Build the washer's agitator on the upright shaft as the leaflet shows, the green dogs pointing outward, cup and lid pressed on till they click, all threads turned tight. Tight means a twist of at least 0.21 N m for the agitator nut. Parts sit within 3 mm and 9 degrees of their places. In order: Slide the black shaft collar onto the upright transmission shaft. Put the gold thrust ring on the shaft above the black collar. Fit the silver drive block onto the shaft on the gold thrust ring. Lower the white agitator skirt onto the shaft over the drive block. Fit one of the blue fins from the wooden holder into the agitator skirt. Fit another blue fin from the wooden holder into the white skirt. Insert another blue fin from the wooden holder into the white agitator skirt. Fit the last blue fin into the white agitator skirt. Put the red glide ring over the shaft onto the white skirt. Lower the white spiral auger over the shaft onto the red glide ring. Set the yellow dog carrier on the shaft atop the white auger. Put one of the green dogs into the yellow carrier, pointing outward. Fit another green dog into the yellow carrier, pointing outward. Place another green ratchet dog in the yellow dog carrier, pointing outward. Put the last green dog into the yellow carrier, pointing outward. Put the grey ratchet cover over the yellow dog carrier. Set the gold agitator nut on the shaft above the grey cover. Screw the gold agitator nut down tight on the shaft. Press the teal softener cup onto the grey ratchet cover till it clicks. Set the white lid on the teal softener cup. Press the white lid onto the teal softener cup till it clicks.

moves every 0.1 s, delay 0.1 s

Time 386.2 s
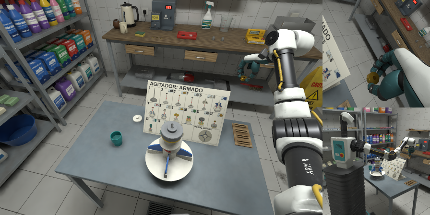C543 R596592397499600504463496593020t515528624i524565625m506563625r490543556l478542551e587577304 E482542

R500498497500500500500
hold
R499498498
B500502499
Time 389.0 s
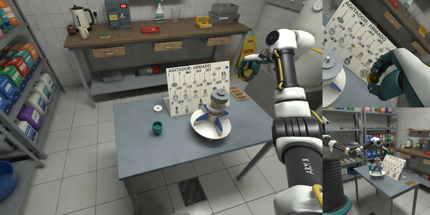C543 R597592397499600504463496593020t515528624i524565625m506563625r490543556l478542551e589577306 E482542

B502527486
B501520489
B501511494
hold
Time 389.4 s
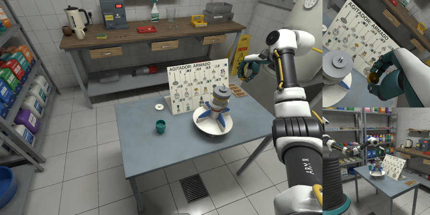C543 R597592397499600504463496593020t515528624i524565625m506563625r490543556l478542551e588577305 E482542

hold
hold
hold
hold
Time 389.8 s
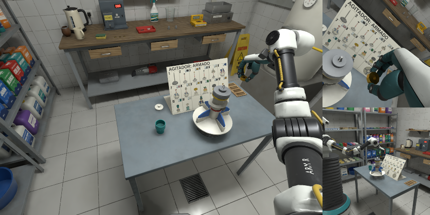C544 R597592397499600504463496593020t515528624i524565625m506563625r490543556l478542551e586577304 E482542

hold
hold
hold
hold
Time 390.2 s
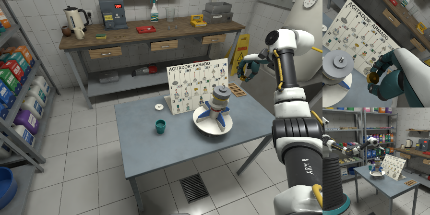C543 R596592397499600504463496593020t515528624i524565625m506563625r490543556l478542551e587577304 E482542

R487498499499496500500
R474499499498493499500
R465499500498490499500
R467499500498491499500
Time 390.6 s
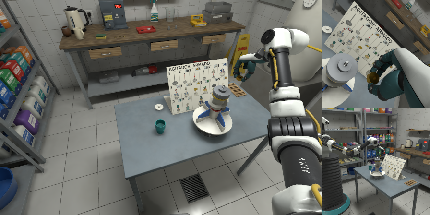C543 R591593398499600502457498590020t515528624i524565625m506563625r490543556l478542551e584578306 E482542

R478498500499494500500
R491498499499497500500
R499498498
hold
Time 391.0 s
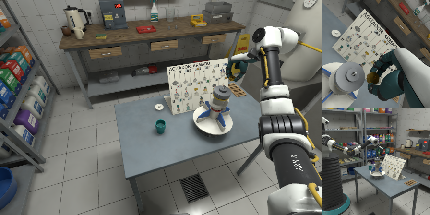C543 R584593398500600500451500587020t515528624i524565625m506563625r490543556l478542551e580578308 E482542

hold
R489499493501500499500
R479501488502500498500
R475504486
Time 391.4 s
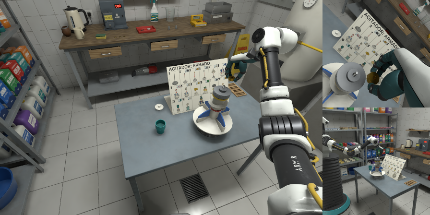C543 R582593397500600501451500587020t515528624i524565625m506563625r490543556l478542551e580579308 E482542

R480506488502500499500
R488508493
R494508496
R498506498
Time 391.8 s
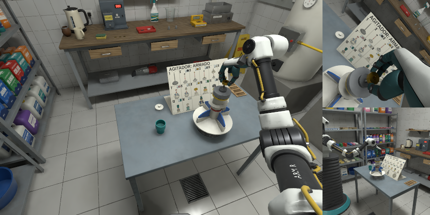C543 R576596394502600503451498587020t515528624i524565625m506563625r490543556l478542551e582586303 E482542

R499505498
hold
hold
hold
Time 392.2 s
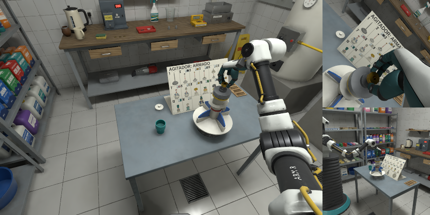C543 R575598394501600503451498587020t515528624i524565625m506563625r490543556l478542551e582587302 E482542

R499501498
R499505498
R499506498
R499505498
hold
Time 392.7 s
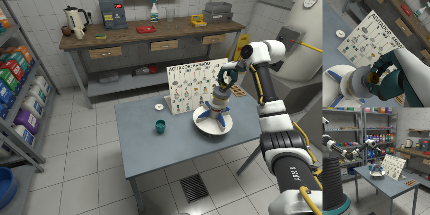C543 R575600394502600503451498587020t515529624i524565625m506563625r490543556l478542551e582588301 E482542

R499499498499502500500
R499499498498510501500
R499499498498521502500
R499500498498538502500
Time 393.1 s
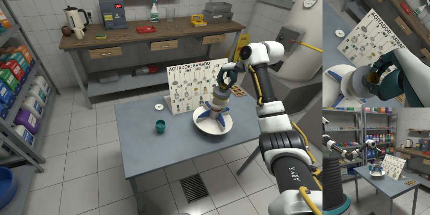C543 R575601394501600502454499589020t514529624i524565625m506563625r490543556l478542551e582588301 E482542

R499500498499552501500
R499499498499562500500
R499499499500565499500
R499499499499566499500
